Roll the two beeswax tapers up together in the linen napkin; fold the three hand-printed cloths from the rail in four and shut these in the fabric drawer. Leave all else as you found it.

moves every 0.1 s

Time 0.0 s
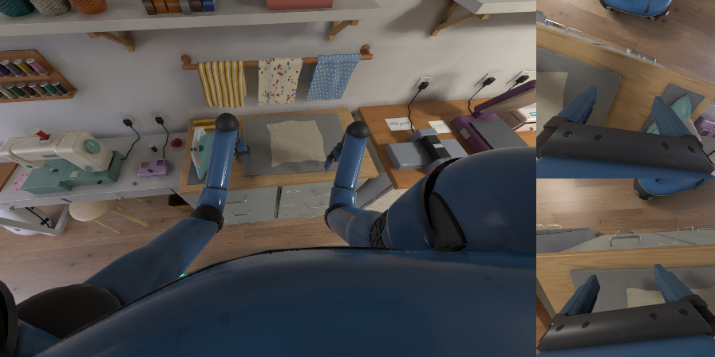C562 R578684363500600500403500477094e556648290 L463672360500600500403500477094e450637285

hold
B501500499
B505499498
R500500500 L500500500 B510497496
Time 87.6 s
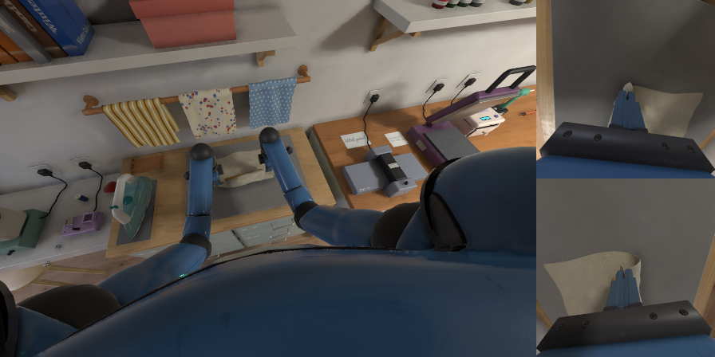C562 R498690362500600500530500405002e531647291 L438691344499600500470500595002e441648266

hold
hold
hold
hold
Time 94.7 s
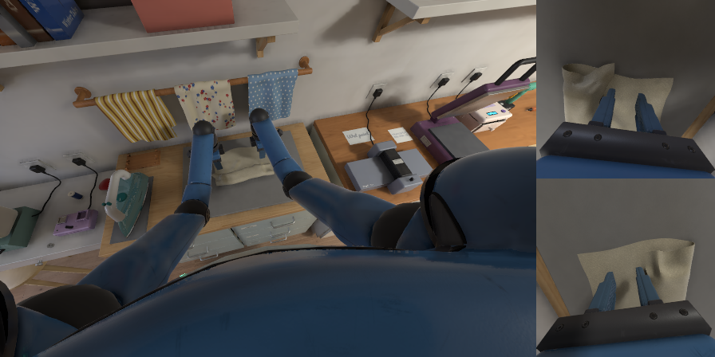C562 R488687384500600500531500405036e521632312 L437687368500600500469500595036e440635288

R495500508 L501501511
R493501512 L502500517
R491502515 L502501521501501500500
R491502516501501500496 L501502521
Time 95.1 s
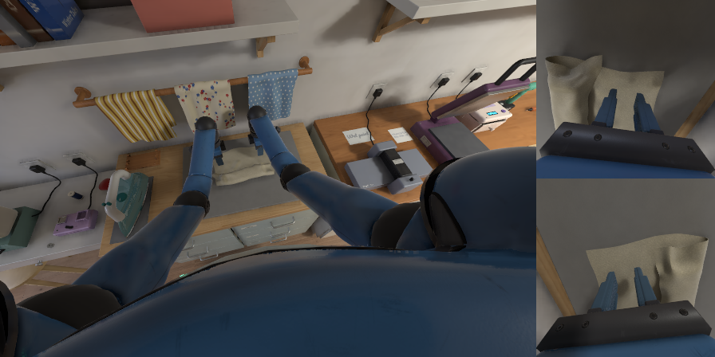C562 R486688388500600499531499405031e519626317 L437688373499600500469500595031e440630295

R492503515 L501503520501500500497
R493506513 L501506519
R495508512 L501508517
R497508509 L501508512
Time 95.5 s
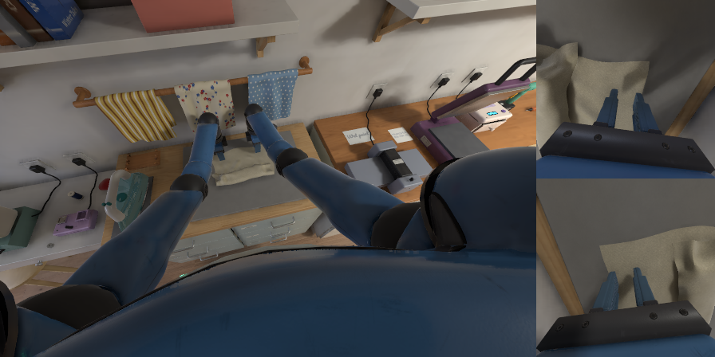C562 R482691394500600500530500405028e515616324 L438691382499600500470500595028e440619304

R498506505 L500506507
L500503502
hold
hold
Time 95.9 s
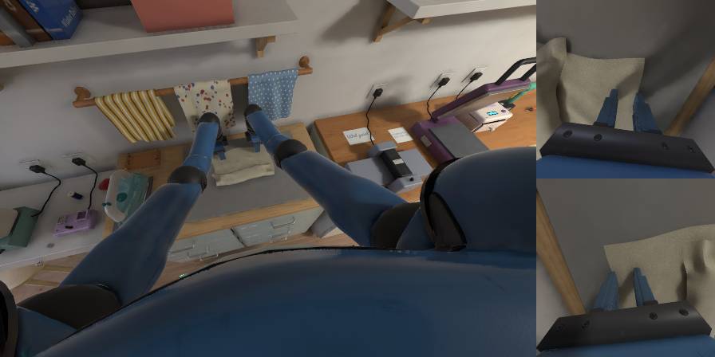C562 R481693396500600500530500405028e514612327 L438693385499600501470499595028e440616306

hold
hold
R500501500
L500501500
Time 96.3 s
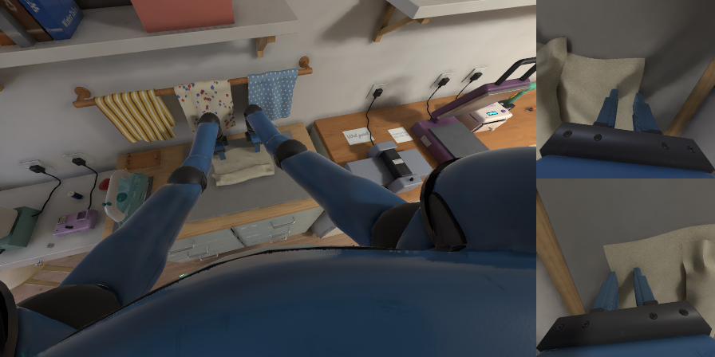C562 R481693396500600500530500405028e514612327 L438693385499600501470499595028e440616306

R500501500 L500501500
R500501500 L500501500
R500501500 L500501500
R500502500 L500502500
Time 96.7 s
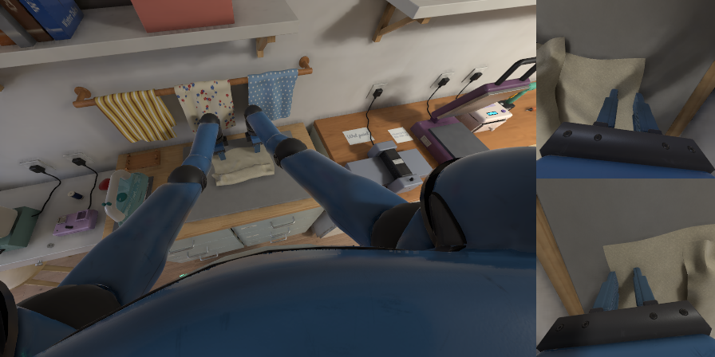C562 R481694396500600500530500405028e514611327 L438694385499600501470499595028e440615307

hold
hold
R501502500
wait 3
R500502500500500500495 L500501500500500500495
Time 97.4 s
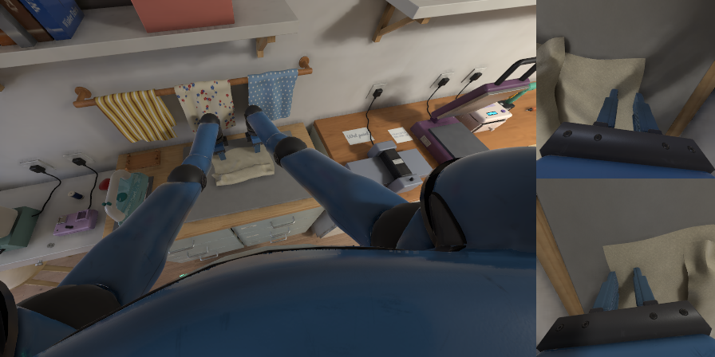C562 R481694397500600500530500405028e513610328 L438694385499600501470499595028e440615307

hold
hold
R501502499500500500495 L500501500500500500495
hold
